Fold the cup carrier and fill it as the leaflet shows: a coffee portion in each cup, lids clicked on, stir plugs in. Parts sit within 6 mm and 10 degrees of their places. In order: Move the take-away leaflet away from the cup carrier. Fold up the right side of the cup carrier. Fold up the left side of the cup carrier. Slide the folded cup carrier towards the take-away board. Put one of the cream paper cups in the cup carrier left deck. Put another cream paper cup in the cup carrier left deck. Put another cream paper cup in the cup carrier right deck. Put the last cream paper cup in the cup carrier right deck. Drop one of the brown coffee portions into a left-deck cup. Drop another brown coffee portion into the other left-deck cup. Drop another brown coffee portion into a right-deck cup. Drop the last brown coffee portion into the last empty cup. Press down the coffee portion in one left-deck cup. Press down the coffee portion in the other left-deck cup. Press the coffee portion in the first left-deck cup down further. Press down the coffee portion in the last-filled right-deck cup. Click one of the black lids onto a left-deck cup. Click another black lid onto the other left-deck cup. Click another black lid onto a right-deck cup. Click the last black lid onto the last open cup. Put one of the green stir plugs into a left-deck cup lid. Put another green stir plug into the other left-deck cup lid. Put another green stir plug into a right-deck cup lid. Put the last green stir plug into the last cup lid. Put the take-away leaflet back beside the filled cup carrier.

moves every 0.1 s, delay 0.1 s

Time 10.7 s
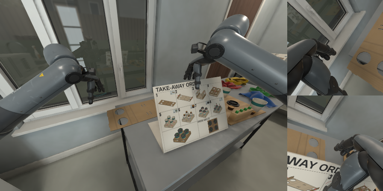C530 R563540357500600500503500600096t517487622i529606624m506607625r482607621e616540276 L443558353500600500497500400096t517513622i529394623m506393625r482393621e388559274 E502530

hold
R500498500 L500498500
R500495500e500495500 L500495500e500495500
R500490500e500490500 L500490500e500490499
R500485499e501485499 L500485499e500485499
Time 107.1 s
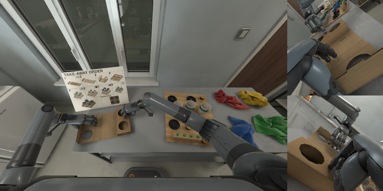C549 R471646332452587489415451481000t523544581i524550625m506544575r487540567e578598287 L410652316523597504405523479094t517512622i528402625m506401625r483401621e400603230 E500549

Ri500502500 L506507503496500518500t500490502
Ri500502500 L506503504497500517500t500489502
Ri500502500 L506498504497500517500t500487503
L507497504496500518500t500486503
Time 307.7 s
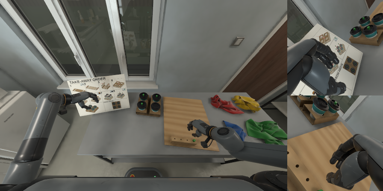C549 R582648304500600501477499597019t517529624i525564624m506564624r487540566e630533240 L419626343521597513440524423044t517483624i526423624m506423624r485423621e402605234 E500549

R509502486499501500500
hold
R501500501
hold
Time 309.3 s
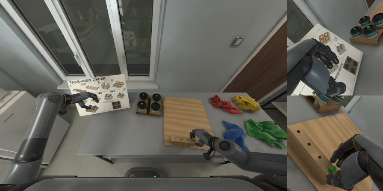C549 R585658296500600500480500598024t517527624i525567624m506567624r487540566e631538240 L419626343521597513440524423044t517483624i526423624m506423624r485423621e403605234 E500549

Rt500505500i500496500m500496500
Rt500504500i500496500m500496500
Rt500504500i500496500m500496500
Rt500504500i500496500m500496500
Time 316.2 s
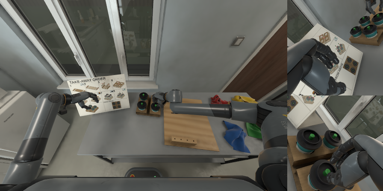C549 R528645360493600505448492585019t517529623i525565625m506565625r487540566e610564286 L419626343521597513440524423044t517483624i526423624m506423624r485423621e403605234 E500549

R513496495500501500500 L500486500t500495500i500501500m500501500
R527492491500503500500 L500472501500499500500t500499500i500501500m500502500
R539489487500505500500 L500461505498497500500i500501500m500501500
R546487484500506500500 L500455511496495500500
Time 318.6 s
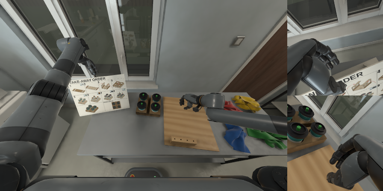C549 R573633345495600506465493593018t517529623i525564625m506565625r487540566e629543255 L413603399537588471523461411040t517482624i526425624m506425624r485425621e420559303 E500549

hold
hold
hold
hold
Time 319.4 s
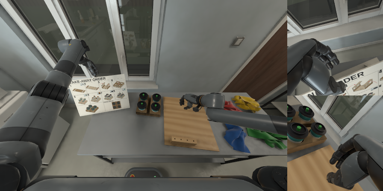C549 R574633345495600506465493593018t517529623i525564625m506565625r487540566e630543255 L413604399537588471523461411040t517482624i526425624m506425624r485425621e421560303 E500549

L502506497500500501500t500498500i500501500m500502500r500503500
L503512494t500495500i500504500m500505500r501506500
L502516491
L501515491t500495500i500504500m500505500r501506500
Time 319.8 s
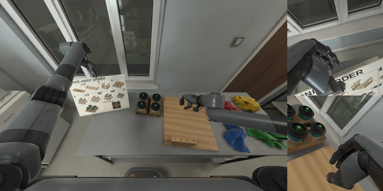C549 R574633345495600506465493593018t517529623i525564625m506565625r487540566e629543255 L414608397536589472524462411033t517478624i526428624m506429624r485430621e418566300 E500549

L501515492t500496500i500504500m500505500r501506500e490513490
L502513493t500496500i500504500m500505500r501506500
L501507496t500496500i500504500m500505500r501506500
Lt500496500i500504500m500505500r501506499
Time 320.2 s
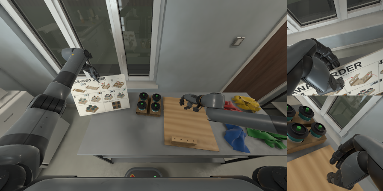C549 R574633345495600506465493593018t517529623i525564625m506565625r487540566e629543255 L415614394536589471524462411023t517473624i525433624m506435624r486437621e415571297 E500549

Lt500496500i500504500m500505500r501506499
Lt500495500i500504500m500505500r501506500
Lt500495500i500504500m500505500
Lt500495500i500504500m500505500r500505500
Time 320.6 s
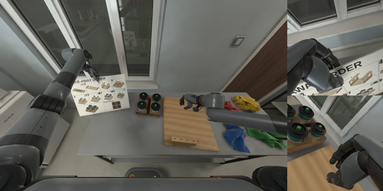C549 R574633345495600506465493593018t517529623i525564625m506565625r487540566e629543255 L415613394536589471524462411012t517468624i525438624m506441625r487444621e415571297 E500549

Lt500495500i500504500m500505500r500504500
Lt500495500i500504500m500505500r500501500
L501500499t500495500i500504500m500504500
Lt500499500i500504500m500501500
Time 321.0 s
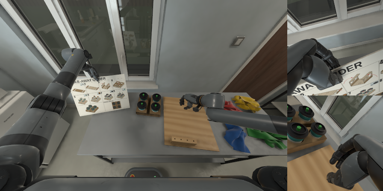C549 R574633345495600506465493593018t517529623i525564625m506565625r487540566e629543255 L415613394536589471523462411003t517464624i525442624m506446625r487446622e415571297 E500549

Li500504500r500500499
Li500505500
Lt501494499i500501500m500503499r500502499
Lt501487496i500504498m500505498
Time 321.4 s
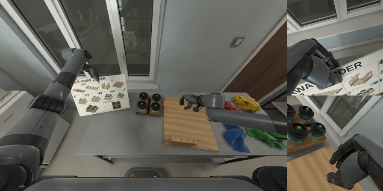C549 R574633345495600506465493593018t517529623i525564625m506565625r487540566e629543255 L415613394536589471523462411000t517463624i524446625m506446625r487445621e415571297 E500549

Lt502480493i499507496m500506497
Lt502479492i499509496m500507497r500503499
Lm500508496
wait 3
L500489498
L500479496
L500473494
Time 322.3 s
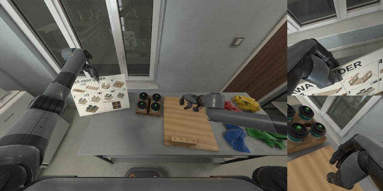C549 R574633345495600506465493593018t517529623i525564625m506565625r487540566e629543255 L415611393536589471523462411000t516461624i524446624m506446625r487446621e413571296 E500549

L501473490
L501476483500501499500
L501481475500503499500
L500489466499504500500
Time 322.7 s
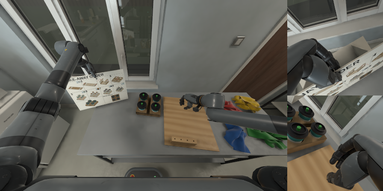C549 R574633345495600506465493593018t517529623i525564625m506565625r487540566e629543255 L415601389536589472523462410000t516461624i524446624m506447625r487447621e410572293 E500549

L500495460499505500500
L501498458499505499500
L501498458499505499500
L501499459499506500500
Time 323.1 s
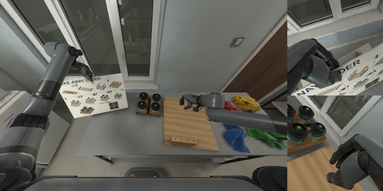C549 R574633345495600506465493593018t517529623i525564625m506565625r487540566e630543255 L415599372534589470517462409000t516461624i524446624m506447625r487447621e401580281 E500549

L501499459499506500500
L501499458499505499500e484508467
L501498458499505499500e479499464
L501498458499505499500e479494463
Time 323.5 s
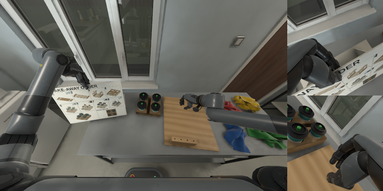C549 R574633345495600506465493593018t517529623i525564625m506565625r487540566e629543255 L416598354532589467510462408000t516461624i524446624m506447625r487447620e394586266 E500549

L501498458499506500500e481492462
L501499459499506500500e486495463
L501499459499505499500e492500464
L501499459499505499500t504480492r500502499e491495462
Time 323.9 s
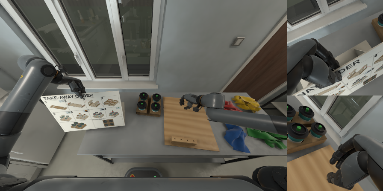C549 R574633345495600506465493593018t517529623i525564625m506565625r487540566e630543255 L416598333528589464502462407000t516461624i524446624m506447625r487447620e386584245 E500549

L501499460499505500500e492493462
L501498465499505500500e497498470
L500498473499504499500
L500499486
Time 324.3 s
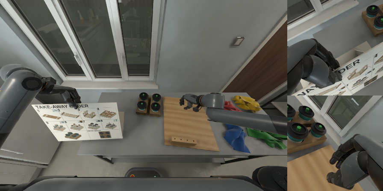C549 R574633346495600506465493593018t517529623i525564625m506565625r487540566e630543256 L417598317526589463496462407000t517461624i524446624m506447625r487448620e384583231 E500549

L500500496
hold
hold
L512500501500501500500
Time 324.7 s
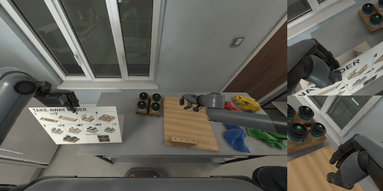C549 R574633345495600506465493593018t517529623i525564625m506565625r487540566e629543255 L417598315526589462495462408000t517461624i524446624m506447625r487448620e385583230 E500549

L524501501
L529502502500502500500
L531502502t503480492i499510496m500507497r500499500
L532502503500502499500
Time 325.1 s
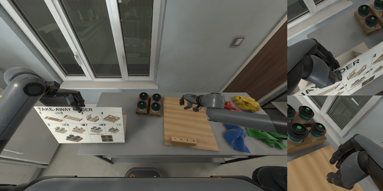C549 R574632345495600506465493593018t517529623i525564625m506565625r487540566e630543255 L425599315525589461493462408000t517461624i524446624m506447625r487448620e384583233 E500549

L532502503500502499500
L531502502500502499500
L531502502500502499500
L532502502500502499500
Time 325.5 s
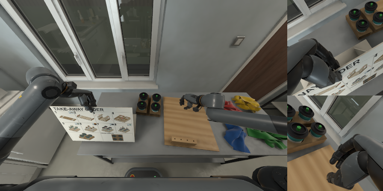C549 R574633345495600506465493593018t517529623i525564625m506565625r487540566e630543255 L439600316525588460489461408000t517461624i524446624m506447625r487447620e385583239 E500549

L531502502500502500500
L531502502500502500500
L532502502500502499500
L531502502
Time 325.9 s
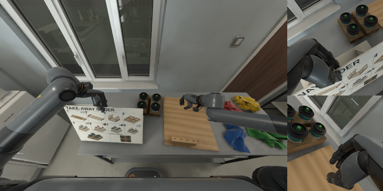C549 R574633345495600506465493593018t517529623i525564625m506565625r487540566e629543255 L453601317523588459486461409000t517461624i524446624m506447625r487447620e386583248 E500549

L531502502500501499500
L532502502500502499500
L532502502500502499500
L532502502500502499500
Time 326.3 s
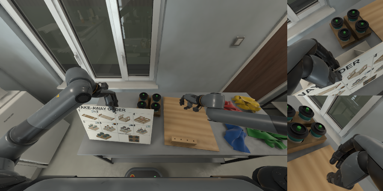C549 R574633345495600506465493593018t517529623i525564625m506565625r487540566e629543255 L469603318523588458483461410000t517461624i524446624m506447625r487447620e391585260 E500549

L530503503500502499500
L522509504
L513514505
L506513511
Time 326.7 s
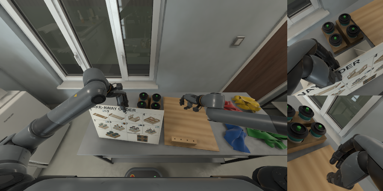C549 R574633345495600506465493593018t517529623i525564625m506565625r487540566e629543255 L479605320523587457481461410000t517461624i524446624m506447625r487447620e395587266 E500549

L502509518
L501509518
L501508517
L501508515
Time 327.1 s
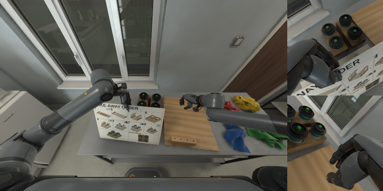C549 R574633345495600506465493593018t517529623i525564625m506565625r487540566e629543255 L481610327523587457481461410000t517461624i524446624m506447625r487447620e399588271 E500549

L501507512
L500504507501501500500t502481492i499510496
hold
L499500499500500500500
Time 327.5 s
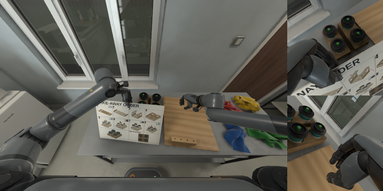C549 R574633345495600506465493593018t517529623i525564625m506565625r487540566e629543255 L482612332523588457480461410000t517460624i524446624m506447625r487447620e400589272 E500549

hold
L499501499t501486495i499508497m500505498
Lt500495498i500503499m500502499
L500500499t500501500i500499500m500499500r500499500
L500499499t500501500i500499500m500499500r500498500
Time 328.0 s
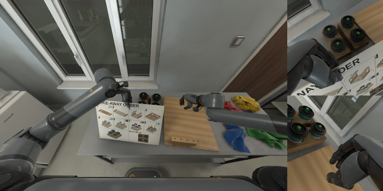C549 R574633345495600506465493593018t517529623i525564625m506565625r487540566e629543255 L482612332523588457480461410000t517462624i524445625m506446625r487447620e400589272 E500549

L500498500t500501500i500498500m500498500r500497500
L500491505t500502500i500498500m500498500r500497500
L500483509t500505500i501495500m500492500r499494500
L499478511t500511500i501488499m500488499r499491501
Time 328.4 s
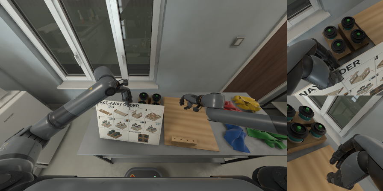C549 R574633345495600506465493593018t517529623i525564625m506565625r487540566e629543255 L482610333523588457480461410004t517463624i525441625m506443626r487444620e401588273 E500549

L495476510t500515500i502484499m500487499r499486501
L485474507t500514500i501485500m500486499
L475474503i501493501m500491500r499490500
L471473500i500499500m500496500
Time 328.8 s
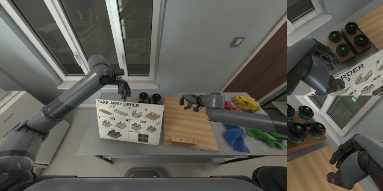C549 R574633345495600506465493593018t517529623i525564625m506565625r487540566e629543255 L476598337523588458480462410039t517480624i526424625m506425624r485428621e399583277 E500549

L471474499
L476479500500500500500i500501500
L484485500
L492492500
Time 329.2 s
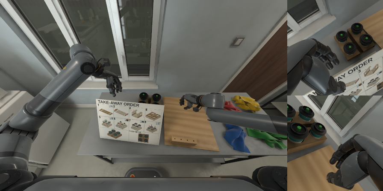C549 R574633345495600506465493593018t517529623i525564625m506565625r487540566e630543255 L466589337523588458480462410040t517481624i526425625m506425624r485425621e396579275 E500549

hold
hold
L500500500
Rt500497500i500503500m500502500 Lt500503500i500498500m500498500r500497500
Rt500492500i501508500m500508500 Lt500508500i501492500m500492500r499492500
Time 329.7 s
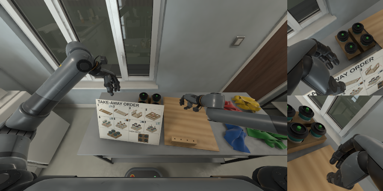C549 R574633345495600506465493593018t517529623i525564625m506565625r487540566e629543255 L465588337523588458480462410040t517481624i526425625m506425624r485425621e395578274 E500549

Rt500487500i501513500m500513500 Lt500512500i501488500m500488500r499488500
Rt500485500i501515500m500515500 L500500500
hold
hold
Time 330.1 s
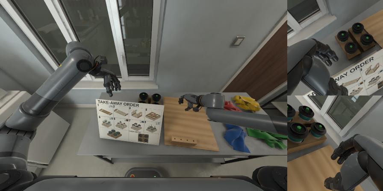C549 R574633345495600506465493593048t517515623i526579625m506579625r487540566e629543255 L465588337523588458480462410063t517493624i527413625m506413625r484413621e395578274 E500549

hold
hold
hold
hold
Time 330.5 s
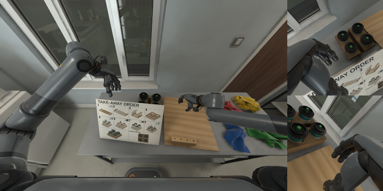C549 R574633345495600506465493593054t516512623i527582625m506582625r487540566e629543255 L465588337523588458480462410064t517494624i527413625m506413624r484413621e395578274 E500549

hold
hold
hold
hold
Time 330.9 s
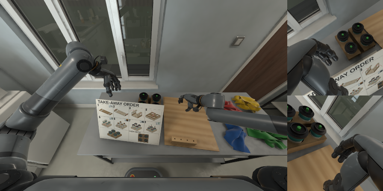C549 R574633345495600506465493593054t516512623i527582625m506582625r487540566e629543255 L465588337523588458480462410064t517494624i527413625m506413624r484413621e395578274 E500549

done
